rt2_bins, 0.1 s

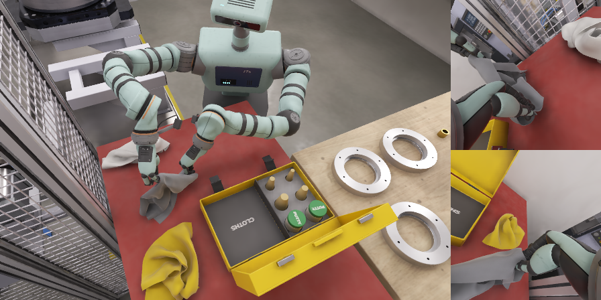R 687 -223 160, 0 1 -100, 100 0 0, 0, tips 13 31 105, 18 40 105, 4 41 106. L 585 -148 48, 0 0 -100, -78 62 0, 0, tips 12 -39 105, 19 -45 106, 4 -35 103. Base. Camera 1039 -32 792, -59 0 -81, -5 100 3

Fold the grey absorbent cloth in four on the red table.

0 123 126 132 128 128 125 255 128 128 128 128 128 128 128 128 128 123 133 136 129 128 126 255 128 128 128 128 128 128 128 128 128 128 128 128
